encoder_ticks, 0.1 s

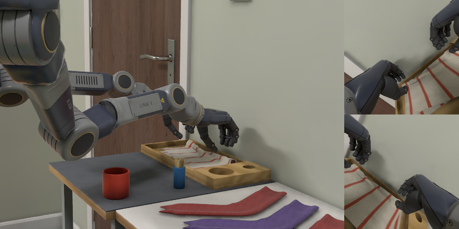R joints -37 50 37 49 -47 -33 24, 739 -19 64, 42 0 -91, 91 -6 41, 20, tips 15 29 124, 21 64 125, 4 64 125, -13 64 122, -28 67 110. L joints 21 60 -59 40 72 -25 -25, 772 149 65, 37 -19 -91, -84 34 -42, 20, tips 15 -29 124, 21 -64 126, 4 -64 126, -13 -65 122, -27 -67 109. Torso joints 520. Base. Camera -304 -987 413, 66 73 -19, 74 -67 1
1629,2619,2473,2607,1511,1675,2322,20,15,29,124,21,64,125,4,64,125,-13,64,122,-28,67,110,2290,2734,1374,2503,2871,1762,1761,20,15,-29,124,21,-64,126,4,-64,126,-13,-65,122,-27,-67,109,520,0,0,2048

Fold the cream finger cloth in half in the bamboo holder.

1614,2606,2474,2638,1523,1660,2313,20,15,29,125,21,64,126,4,65,126,-13,64,122,-28,67,110,2331,2716,1357,2565,2832,1749,1805,20,15,-29,124,21,-64,126,4,-63,126,-13,-65,122,-28,-66,109,520,0,0,2048
